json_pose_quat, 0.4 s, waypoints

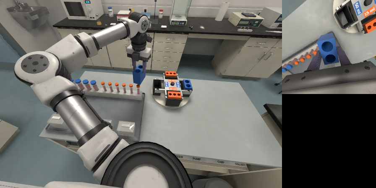R 737 69 237, 0 0 -100, -31 -95 0, 46. Base. Head 6 50. Camera 247 8 610, 64 7 -77, 11 -99 0
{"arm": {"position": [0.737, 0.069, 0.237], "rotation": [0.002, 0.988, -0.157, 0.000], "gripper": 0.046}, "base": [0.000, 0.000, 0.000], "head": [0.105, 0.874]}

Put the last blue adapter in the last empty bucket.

{"arm": {"position": [0.772, -0.017, 0.238], "rotation": [0.001, 1.000, -0.015, -0.001], "gripper": 0.036}}
